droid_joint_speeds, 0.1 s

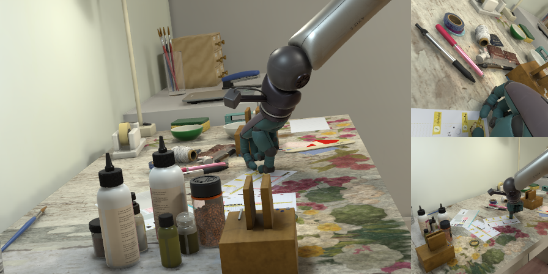R joints -51 73 33 66 90 -47 -82, 368 601 -6, 0 0 -100, 91 41 0, 6, tips 18 32 105, 18 63 106, 7 43 69, -10 40 61, -21 40 55. Torso joints 645. Camera -756 688 300, 98 1 -19, -1 -99 -12

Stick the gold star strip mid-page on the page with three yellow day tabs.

[0.00, 0.00, 0.00, -0.01, 0.01, -0.01, -0.01, 0.96, 0.000, 0.000, 0.000, -0.002, -0.013, 0.007, 0.000, 0.000, 0.000, 0.001, 0.009, -0.010, 0.000, 0.000, 0.000, 0.000]
